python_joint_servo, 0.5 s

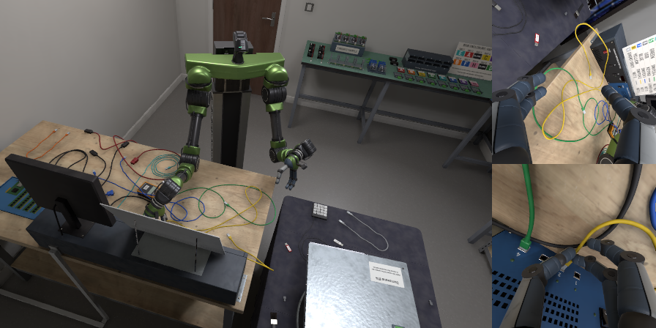R joints 19 40 81 -35 -83 -126, 699 -498 892, 22 -11 -97, -22 96 -16, 4, tips 0 -6 144, 12 28 146, -12 3 143. L joints 10 25 119 69 -80 123, 644 137 1054, 61 -47 -63, 11 -74 66, 84, tips 0 51 145, 12 -50 147, -12 -50 147. Torso joints 480. Base. Camera 1496 -328 2107, -68 21 -70, 21 97 8
right.servo_j([0.323, 0.694, 1.411, -0.608, -1.453, -2.199])
right.gripper.move(0.004)
right.move_thumb(0.000, -0.006, 0.144)
right.move_index(0.012, 0.028, 0.146)
right.move_middle(-0.012, 0.003, 0.143)
left.servo_j([0.175, 0.428, 2.085, 1.207, -1.390, 2.138])
left.gripper.move(0.084)
left.move_thumb(0.000, 0.051, 0.145)
left.move_index(0.012, -0.050, 0.147)
left.move_middle(-0.012, -0.050, 0.147)
torso.move(0.480)
base.move(0.000, 0.000, 0.000)

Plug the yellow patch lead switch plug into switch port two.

right.servo_j([0.323, 0.700, 1.399, -0.610, -1.447, -2.193])
right.gripper.move(0.000)
right.move_thumb(0.000, -0.011, 0.146)
right.move_middle(-0.012, -0.015, 0.131)
left.servo_j([0.173, 0.429, 2.082, 1.205, -1.390, 2.137])
